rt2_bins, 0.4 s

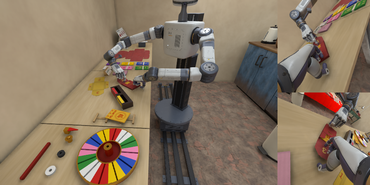R 562 -196 12, 0 1 -100, -11 99 1, 47, tips 14 5 121, 15 91 121, 6 43 74, -10 40 66, -21 39 59. L 522 2 6, 3 -26 -97, -9 96 -26, 11, tips 17 -28 106, 17 -66 108, 6 -43 74, -10 -40 66, -22 -39 60. Base. Camera 1077 698 525, -52 -66 -54, -77 64 -4

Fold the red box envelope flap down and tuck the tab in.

0 128 130 138 132 128 128 142 128 128 127 128 127 128 128 128 128 128 128 128 128 128 128 128 128 128 128 128 128 221 128 128 128 128 128 128 128 128 128 128 128 128 128 128 128 128 128 128
